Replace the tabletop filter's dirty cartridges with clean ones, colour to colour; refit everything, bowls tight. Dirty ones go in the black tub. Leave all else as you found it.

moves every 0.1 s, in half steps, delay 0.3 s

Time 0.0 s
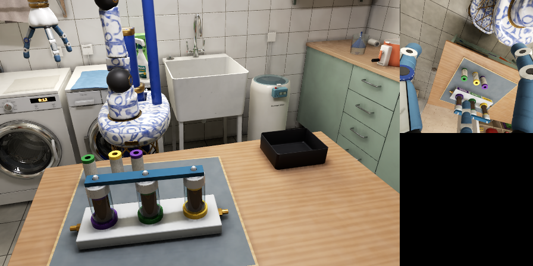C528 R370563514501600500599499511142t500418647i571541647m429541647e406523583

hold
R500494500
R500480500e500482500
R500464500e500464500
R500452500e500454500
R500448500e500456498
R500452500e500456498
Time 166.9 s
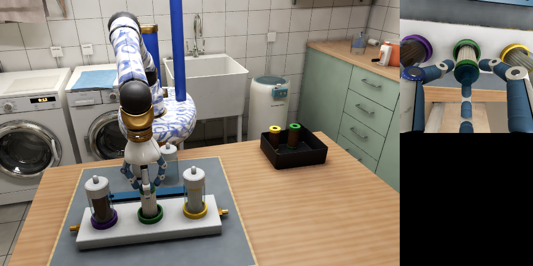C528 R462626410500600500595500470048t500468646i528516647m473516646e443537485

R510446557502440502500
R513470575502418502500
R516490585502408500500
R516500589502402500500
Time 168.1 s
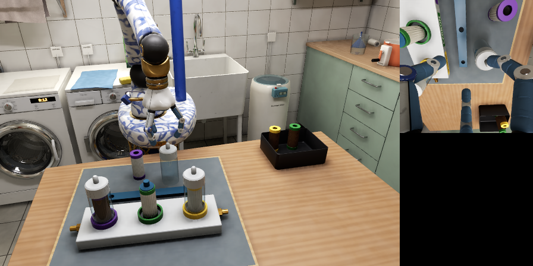C528 R469609451500600499533501594073t500456646i539522647m462522646e439514518

R503538514
R500524502
R500508500502500500500
hold
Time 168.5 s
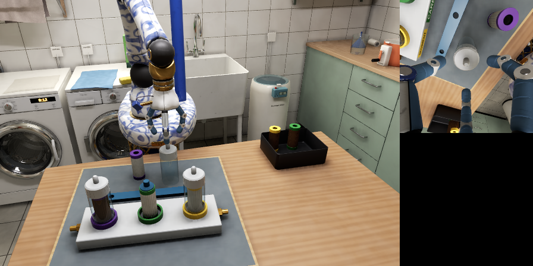C528 R471616462500600499490501600073t500456646i539522647m462522646e440511526

R500498500500500500500
R500502498t500501500i499500500m501500500
R500518498t500504500i494497500m505497500
R500536498t500501500i499500500m500500501
R500548498
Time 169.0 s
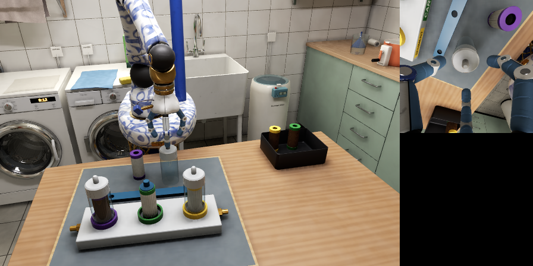C528 R471618463500600500490500599073t500456646i539522647m462522646e439512524

R500552500i502501500m498501500
R500546500
R500536500
R500520500
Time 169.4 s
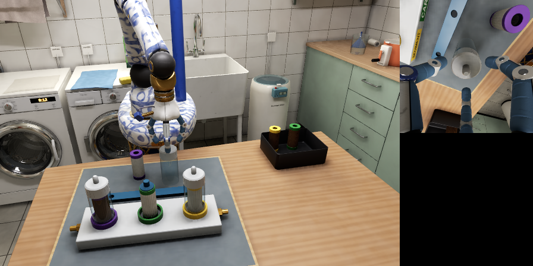C528 R471624462500600500490500599070t500457646i537521647m463521647e439513519

hold
hold
hold
Rt500505500i495497500m505497500
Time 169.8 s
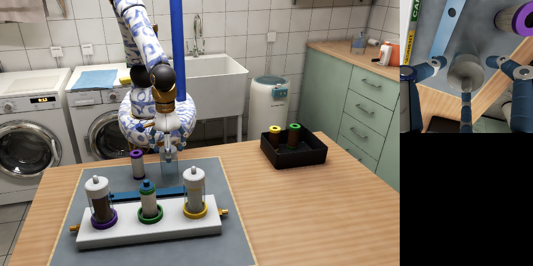C528 R471632462500600501490499599071t500457646i537522647m462522646e438516514

Rt500511500i490494500m510495500
Rt500512500i490494500m510494500
Rm507496500
Rt500504498i494496497m505497498
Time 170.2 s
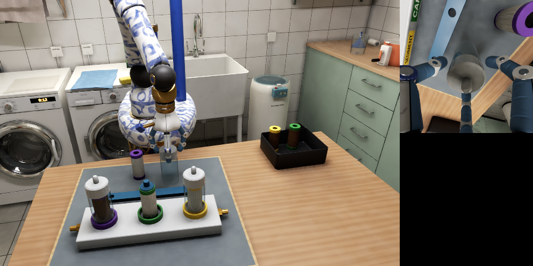C528 R471632462500600500490500599066t500460646i535520647m464520646e438516514

Rt500511495i484490493m515492494
Rt500518492i476485488m523487489
Rt500518494i477486490
R500488500m521488491
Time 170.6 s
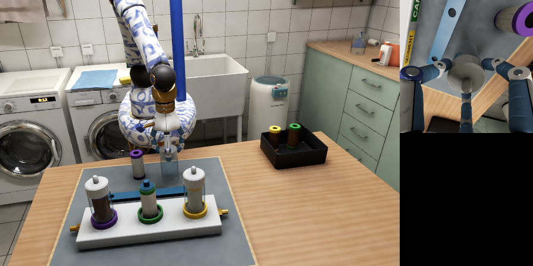C528 R471632462500600500490500599053t500465646i530518646m470517646e438516514

R500468500
R498444494
R495422484500498500500
R493410463500496500500
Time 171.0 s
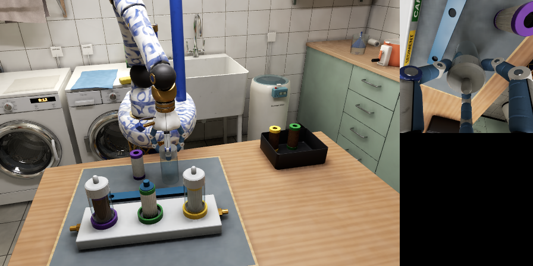C528 R471631462500600500490500599051t500466646i529517646m471516646e438515514

R489408437500494500500
R486410419500492500500
R484410413500492500500
R484410413500492500500
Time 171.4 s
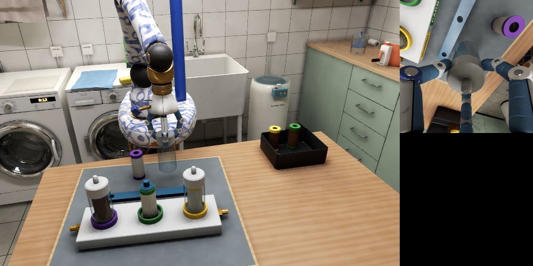C528 R470614457500600499488500599051t500466646i529517646m471516646e438513521

R482412412500492500500
R481428404500492500500
R480452392500490500500t500518494i478485490
R480486390500490500500
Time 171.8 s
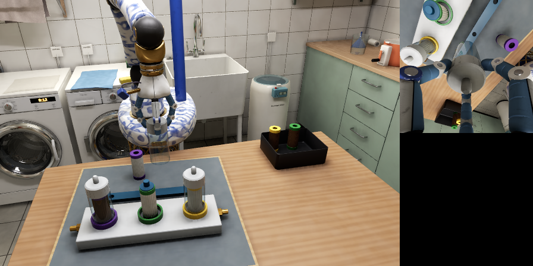C528 R467595439500600500482500598051t500466646i529517646m471516646e436516514

R483520403500490500500e499578406
R487540431e491566431
R493544463e489538465
R499534488e491514491
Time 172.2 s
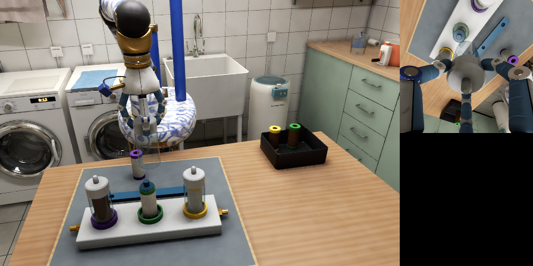C528 R463587417501600500475500597051t500466646i530517646m472516646e436527496

R502516500
hold
hold
R500508500
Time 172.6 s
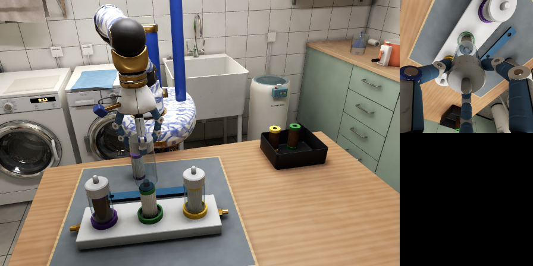C528 R462595410501600500473500596051t500466646i530517646m472517645e434536486

R500516502
R498520502
R498522500
R500534500500498502500
R500548498
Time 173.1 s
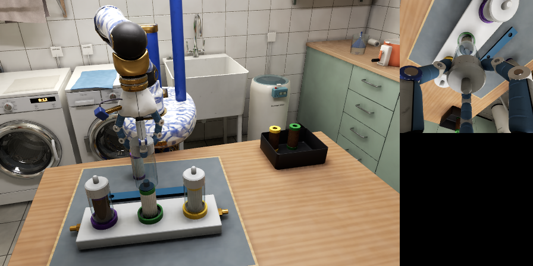C528 R462597410500600500473500596051t500466646i530517646m472517645e433536487

R500562500
R500570500
R500560500
R500544500
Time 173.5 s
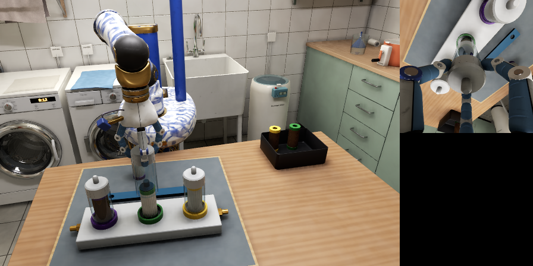C528 R462604410500600500472500596051t500466646i530517646m472517645e432537486

R500522500
hold
hold
hold
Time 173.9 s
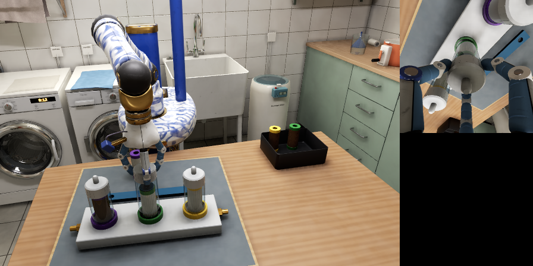C528 R462617410500600500472500596051t500466646i530517646m472517645e431540484

hold
R500500500
R500502498
R500504498
R500504500
R500508502
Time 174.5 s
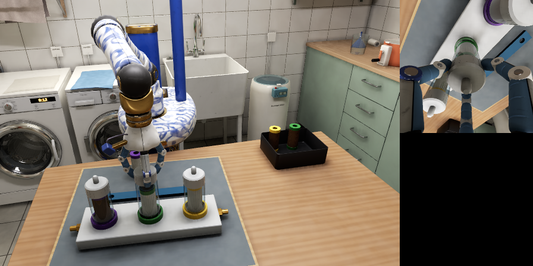C528 R462618410500600500472500596051t500466646i530517646m472517645e431540484

R500512500
R500512500
R500510500
R500506500i478484490
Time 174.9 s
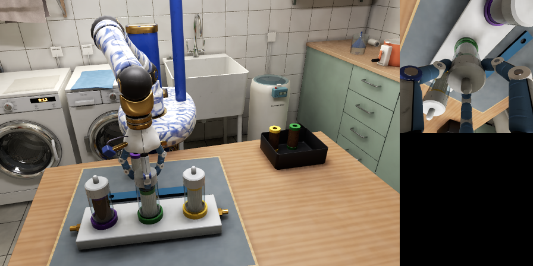C528 R462619410500600500472500596051t500466646i530517646m472517645e431540484

hold
hold
hold
R500498500498532500500
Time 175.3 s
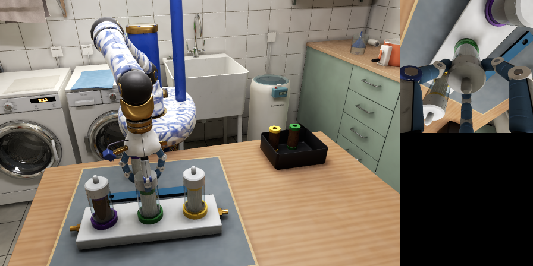C528 R462622410500600500472500596051t500467646i530517646m472517646e431541483

R500498500498564500500
R500500500500590498500
R500500500500606498500
R500500500500614500500m519486492
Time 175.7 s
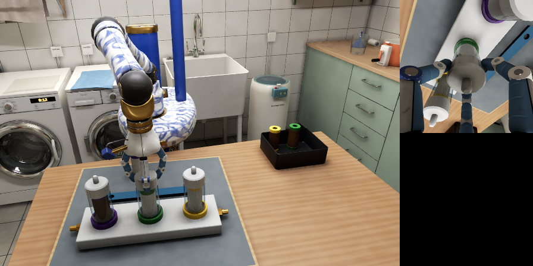C528 R462622410500600500487500599051t500466646i530517646m472517646e431540483

R500500500500616500500
R500500498498616498500
R500500498498616498500
R500500498500616500500
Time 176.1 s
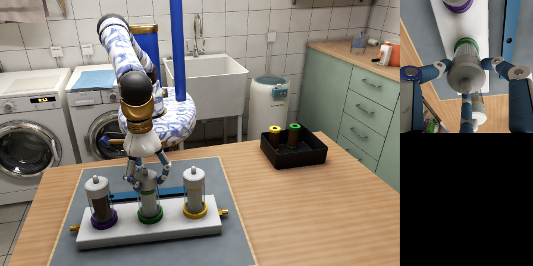C528 R462622410500600500560500580051t500466646i530516646m472516646e435538484

R500500498500616500500
R498500500498614498500
R498500500498614498500
R498500500500616498500
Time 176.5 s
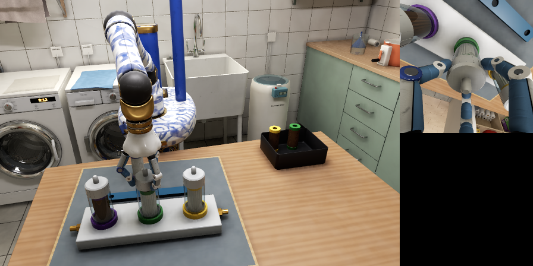C528 R462622410500600500600500508051t500466646i530516646m472516646e440537485

R500500500500616498500
R500500500500616500500
R500500500500614500500
R500500500498614500500
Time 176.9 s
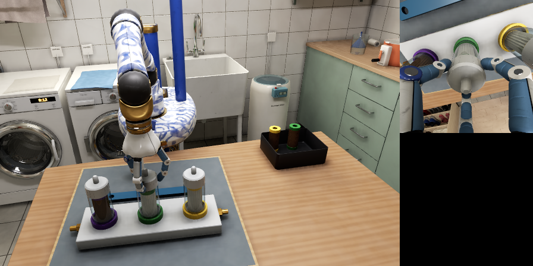C528 R462622410501600500572500431051t500466646i530516646m472516646e445536486

R498500500498616498500i477486490
R500500500498616498500
R500500500500616500500
R500500502500616500500
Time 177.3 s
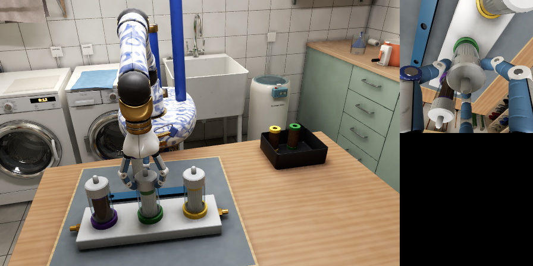C528 R462622410500600500497500400051t500466646i530516646m472516646e450536487

R500500502498616500500
R500500502498614500500
R500500502500614500500
R500500500500616500500
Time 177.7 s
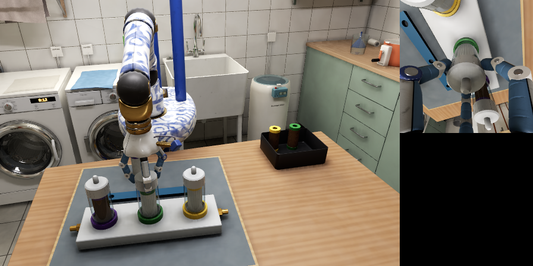C528 R461622410500600500423500436051t500466646i530516646m472516646e455536488

R502500500500616500500
R502500502500616500500
R502500502500616500500
R502500500500616500500
